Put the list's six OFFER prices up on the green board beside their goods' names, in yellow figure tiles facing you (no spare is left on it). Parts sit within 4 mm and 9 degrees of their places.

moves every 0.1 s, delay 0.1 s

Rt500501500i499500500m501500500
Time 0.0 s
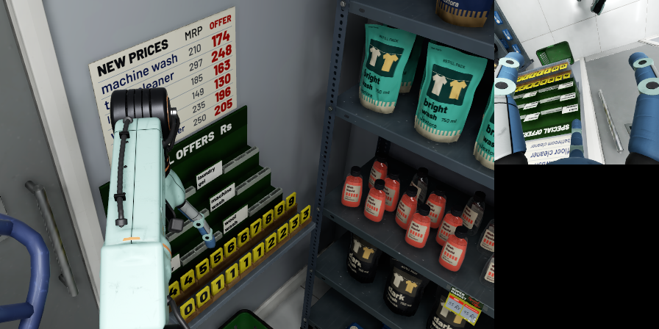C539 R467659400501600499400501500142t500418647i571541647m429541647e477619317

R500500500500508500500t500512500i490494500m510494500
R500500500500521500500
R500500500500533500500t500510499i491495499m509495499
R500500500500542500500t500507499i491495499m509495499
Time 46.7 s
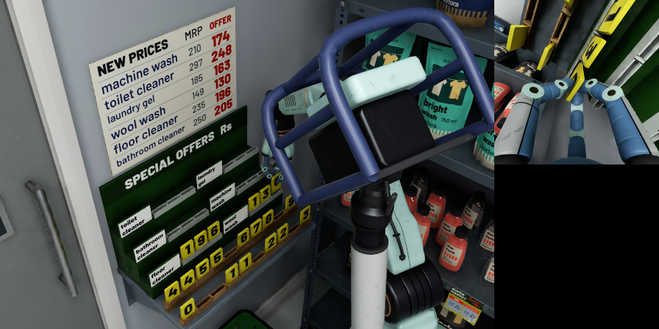C539 R523743540498600498427500568002t500487646i505504646m494504646e554639471

hold
R500501500
R500504500
R500507500
R500508500
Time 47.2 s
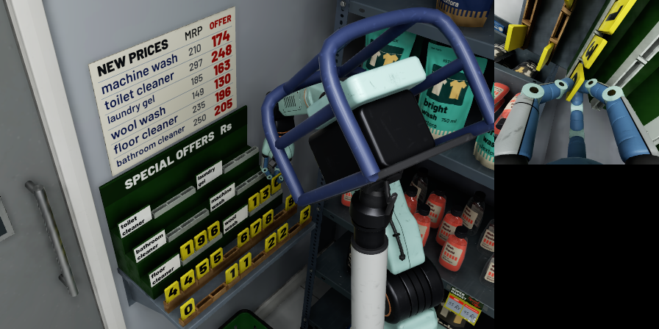C539 R523744540498600498427500568002t500487646i505504646m494504646e554640471

R500509500
R500509500t500510495i488492492m512493492
R500506500t500504499i496497498m504497498
Rt500499500i501501500m499500500
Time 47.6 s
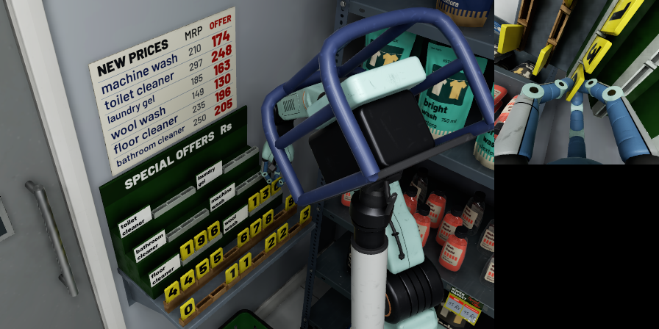C539 R523748540498600498427500568002t500487646i506504646m494504646e553641472

Rt500497500i503502500m497502500
Rt500495499i504502499m496502499
Rt500495499i507503500m493503500
Rt500498500m494503501
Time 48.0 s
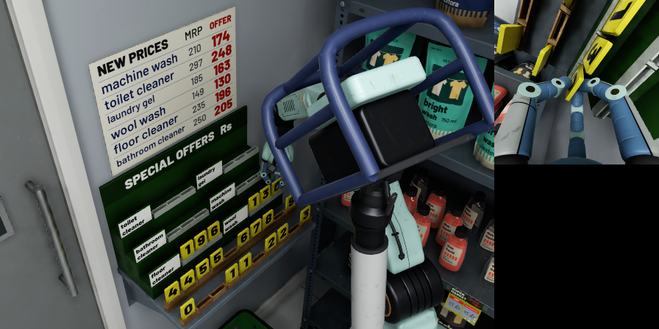C539 R523748540498600498427500568010t500482646i509506646m491506645e553641472

Rt500501500i505502501
R500499500t500498501i506503501m495503501
R500494500t500498500
R500488499i503502500
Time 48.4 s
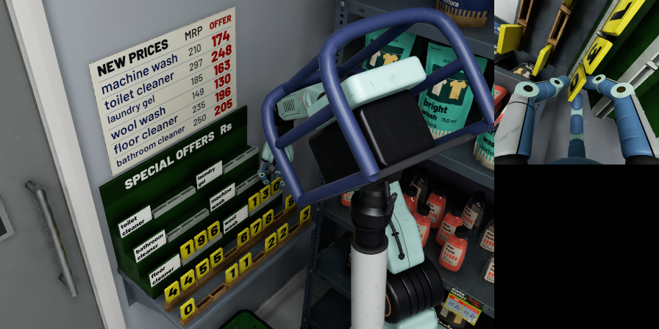C539 R523748540498600498427500568022t500480647i516509647m484509647e553641472

R500483497m498501500
R500483491500500499500
R501489479
R502497467
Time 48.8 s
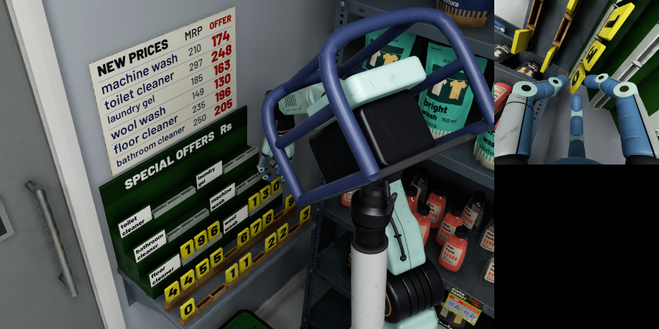C539 R523741537499600498427500568026t500479646i518511647m482511647e554638469

R503503458501500499500
R503508453
R504512451
R504514455499500499500
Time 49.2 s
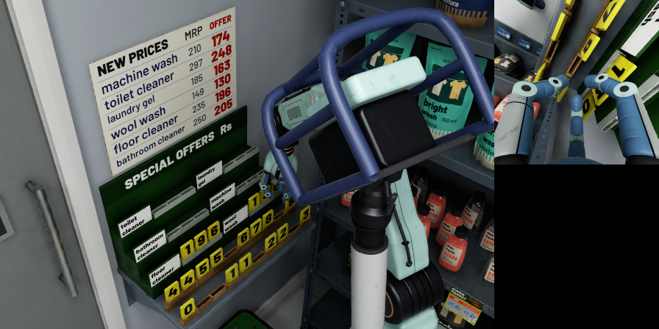C539 R525743519499600499427500568026t500479646i518511647m482511647e557630457

R502515464500500499500
R501515474500500499500
R501513485
R501511494
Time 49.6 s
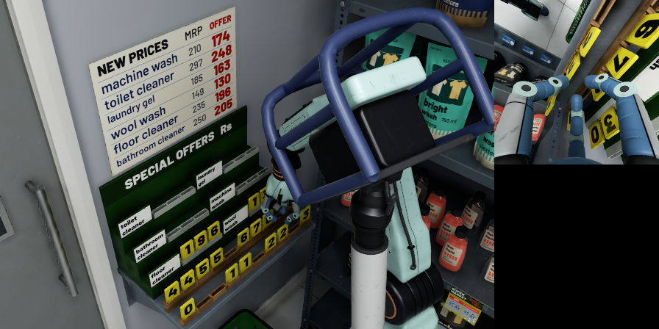C539 R526750504501600500427501568026t500479646i518511647m482511647e558627450

R500506499
hold
hold
R500506500
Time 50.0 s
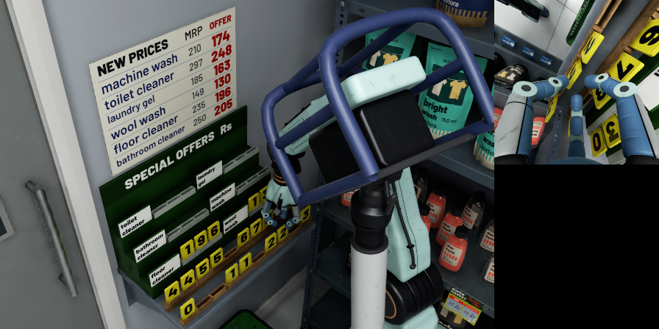C539 R526752504501600499427501568026t500479646i518511647m482511647e557627451

R500512500
R500513500
R500511500t500504500i496497500m505497500
R500508500
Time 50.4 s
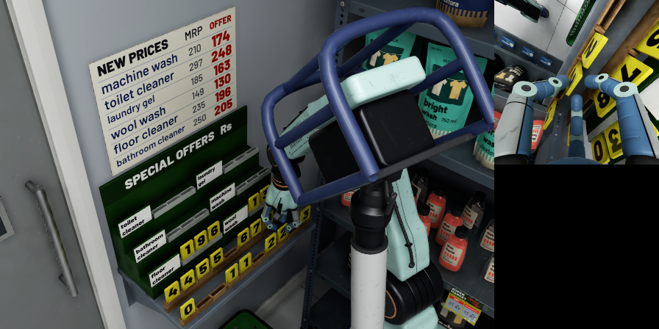C539 R526756503501600499427501568026t500479646i518511647m482511647e556629453

R500506500t500504500i495497500m505497500
Rt500504501i495497500m505497500
Rt500504501i495497500m505497500
Rt500505500i495497500m505497500
